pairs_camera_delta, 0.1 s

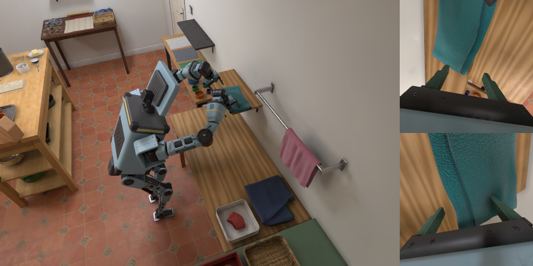R 229 -157 1822, 49 45 75, 80 -56 -18, 106. L 129 -340 1884, 48 47 74, -81 56 17, 77. Base. Camera 2349, -4 -68 -73

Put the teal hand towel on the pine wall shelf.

R: position x=+7 y=+0 z=+6 rotation rx=-0.3 ry=-0.7 rz=+0.6 grip=-1 | L: position x=+1 y=+0 z=+0 | base forward=+0 left=+0 turn_left=+0.0
